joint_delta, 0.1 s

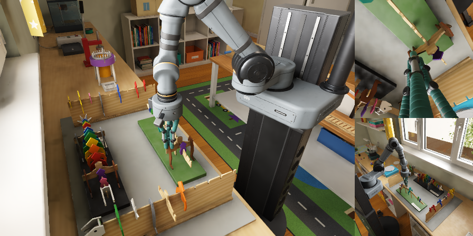R joints -3 43 34 138 -5 10 65, 414 -153 131, -1 0 -100, -97 24 1, 8. Torso joints 797. Base. Camera 832 391 710, -53 -63 -56, -76 65 0

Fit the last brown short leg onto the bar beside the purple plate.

R500501499502502498499492 B500500500
